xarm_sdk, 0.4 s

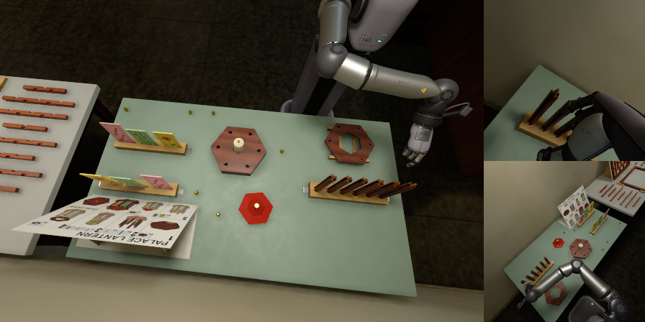R 537 114 225, 5 22 -97, 97 -25 -1, 39, tips 13 5 105, 13 75 105, 5 36 63, -8 34 55. Base. Camera 865 -401 865, -36 -3 -93, -11 99 1
arm.set_servo_cartesian([537.3, 113.8, 225.0, -179.6, -13.2, 75.5])
arm.set_gripper_position(409)
arm.move_thumb(12.9, 4.5, 104.6)
arm.move_index(13.1, 75.5, 105.2)
arm.move_middle(5.0, 36.3, 62.9)
arm.move_ring(-8.5, 33.8, 55.1)
base.move(0.0, 0.0, 0.0)

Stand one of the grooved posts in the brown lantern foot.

arm.set_servo_cartesian([624.0, 126.3, 229.7, -179.7, -21.1, 61.5])
arm.set_gripper_position(268)
arm.move_thumb(12.8, 13.9, 104.6)
arm.move_index(13.1, 64.7, 105.2)
arm.move_middle(5.0, 36.3, 61.9)
arm.move_ring(-8.5, 33.8, 55.0)
